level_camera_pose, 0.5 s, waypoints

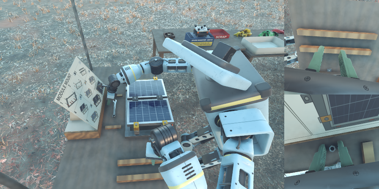R -260 828 799, -32 95 -3, -10 0 100, 27. L 68 655 271, -1 100 1, -100 -1 9, 34. Base. Camera 1643, 0 69 73, 100 0 0
R435707450468595497490500600027 L517664318499600501400499509034 B500500500

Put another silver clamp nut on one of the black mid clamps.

R435707450468595497490500600000 L517664318499600500400499509035
